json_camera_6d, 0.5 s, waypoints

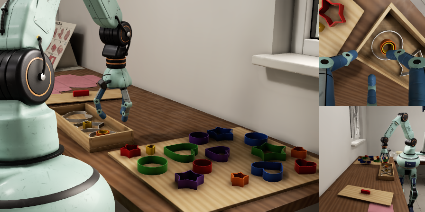R -132 25 1390, -1 96 27, -62 -22 75, 64, tips 0 -40 146, 35 20 146, -35 20 147. Base. Camera 1325, 0 -97 -26
{"arm": {"position": [-0.132, 0.025, 1.390], "rotation": [-0.783, 0.162, -0.601, -0.622, -0.222, 0.751], "gripper": 0.064, "thumb": [0.000, -0.040, 0.146], "index": [0.035, 0.020, 0.146], "middle": [-0.035, 0.020, 0.147]}, "base": [0.000, 0.000, 0.000]}

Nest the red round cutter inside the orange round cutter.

{"arm": {"position": [0.010, 0.061, 1.260], "rotation": [-0.813, 0.149, -0.564, -0.583, -0.219, 0.783], "gripper": 0.065, "thumb": [0.000, -0.040, 0.146], "index": [0.035, 0.020, 0.146], "middle": [-0.035, 0.020, 0.146]}, "base": [0.000, 0.000, 0.000]}
